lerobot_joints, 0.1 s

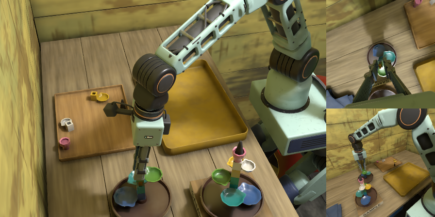R joints -31 26 -4 86 -3 61 35, 538 244 936, 15 -1 -99, -11 -99 -1, 19. Torso joints 228. Base. Camera 640 933 1746, -17 -73 -66, -97 23 0
{"j1.pos": -30.5, "j2.pos": 26.2, "j3.pos": -3.9, "j4.pos": 85.6, "j5.pos": -2.9, "j6.pos": 60.9, "j7.pos": 35.0, "grip.pos": 14, "t1.pos": 228.4, "forward.pos": 0.0, "left.pos": 0.0, "turn_left.pos": 0.0}

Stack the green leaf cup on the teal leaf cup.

{"j1.pos": -32.3, "j2.pos": 27.3, "j3.pos": -6.4, "j4.pos": 86.9, "j5.pos": -1.4, "j6.pos": 58.6, "j7.pos": 34.1, "grip.pos": 0, "t1.pos": 228.6, "forward.pos": -0.2, "left.pos": 0.2, "turn_left.pos": 0.0}
